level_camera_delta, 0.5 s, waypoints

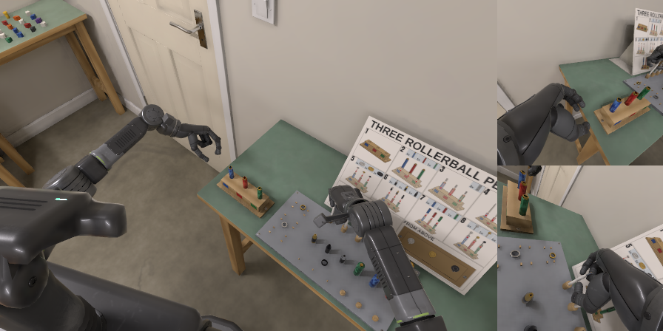R 204 815 453, -1 100 10, -11 -10 99, 8, tips 17 31 106, 18 63 108, 7 44 74, -10 40 66, -22 39 60. L -162 809 672, 43 74 -51, -76 -1 -65, 30, tips 15 -25 124, 23 -69 125, 6 -69 125, -10 -40 66, -21 -39 60. Base. Camera 868, -4 79 61, 100 5 0

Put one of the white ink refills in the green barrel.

R499500501500500500493t500505500i500495500m500500500r500500500l500500500 L500500500500500500501t500500500i500500500m500500500r500500500l499500500 B500500500
